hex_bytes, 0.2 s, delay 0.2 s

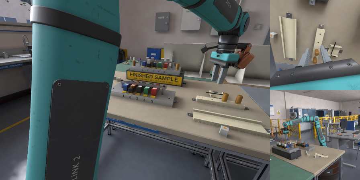R 379 178 540, 0 100 0, -1 0 100, 35. Base. Camera 1107, 0 39 92, 100 -1 0

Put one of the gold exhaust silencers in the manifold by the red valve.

6BA71084E7F280549CAD7800800800
